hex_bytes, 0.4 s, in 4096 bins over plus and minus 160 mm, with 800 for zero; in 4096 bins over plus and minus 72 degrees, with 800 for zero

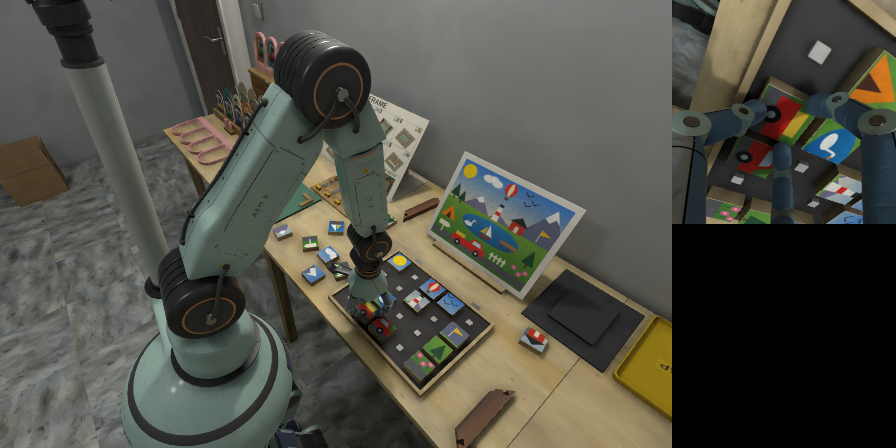R 50 764 501, 0 100 1, 80 -1 60, 42, tips 0 -25 146, 27 14 147, -29 14 147. Base. Camera 805, -2 69 73, 100 4 0

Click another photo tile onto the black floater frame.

7FF7F98BE800800800CFF800800800800800800800800800800800800
